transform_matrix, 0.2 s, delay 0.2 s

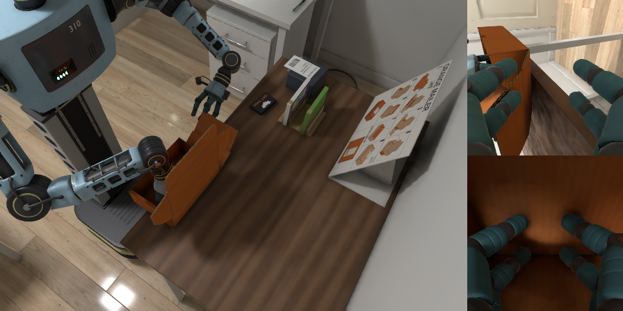R 435 -46 822, 20 0 -98, -3 100 0, 29, tips 19 -23 131, 19 22 131, -19 23 131, -19 -23 131. L 315 241 835, 4 -89 -46, -1 46 -89, 50, tips 18 33 131, 19 -33 131, -19 -32 131, -19 33 131. Base. Camera 819 -337 1776, -29 46 -84, 83 56 1
right matrix: -0.979 -0.029 0.203 0.435 -0.029 1.000 0.005 -0.046 -0.203 -0.001 -0.979 0.822; gripper: 0.029; thumb: 0.019 -0.023 0.131; index: 0.019 0.022 0.131; middle: -0.019 0.023 0.131; ring: -0.019 -0.023 0.131
left matrix: -0.999 -0.014 0.036 0.315 -0.038 0.459 -0.888 0.241 -0.004 -0.888 -0.459 0.835; gripper: 0.050; thumb: 0.018 0.033 0.131; index: 0.019 -0.033 0.131; middle: -0.019 -0.032 0.131; ring: -0.019 0.033 0.131
base: 0.000 0.000 0.000

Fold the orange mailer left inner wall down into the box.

right matrix: -0.978 -0.032 0.207 0.434 -0.031 0.999 0.006 -0.047 -0.207 -0.001 -0.978 0.814; gripper: 0.032; thumb: 0.019 -0.023 0.132; index: 0.019 0.026 0.132; middle: -0.019 0.022 0.131
left matrix: -0.996 -0.021 -0.091 0.343 0.065 0.543 -0.837 0.211 0.067 -0.839 -0.540 0.880; gripper: 0.051; index: 0.019 -0.034 0.131; middle: -0.019 -0.033 0.131
